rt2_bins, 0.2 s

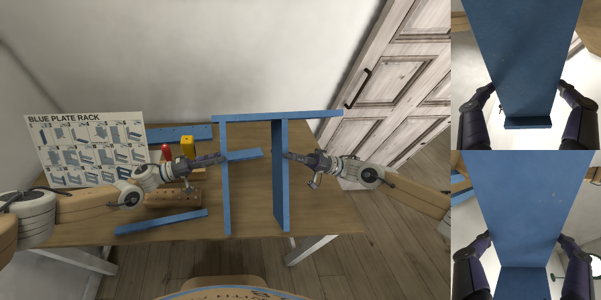R 452 -187 247, 17 97 18, -73 0 68, 103, tips 0 -62 146, 0 57 147. L 451 -2 245, 18 -97 19, 73 1 -68, 103, tips 0 61 146, 0 -59 147. Base. Camera 97 -4 674, 66 -2 -75, -4 -100 0

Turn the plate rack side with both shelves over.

0 108 128 136 129 76 128 78 128 128 128 128 128 128 108 128 136 127 75 128 78 128 128 128 128 128 128 128 128 128
